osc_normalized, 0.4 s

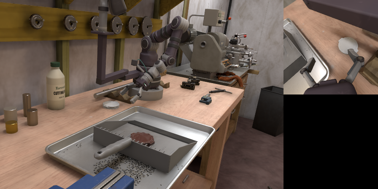R 48 -242 55, -40 -63 -66, -85 53 0, 91. Camera 554 -998 353, -48 83 -29, 85 52 8

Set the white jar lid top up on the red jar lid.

[-0.161, 0.136, 0.001, -0.020, 0.019, -0.154, -0.97]
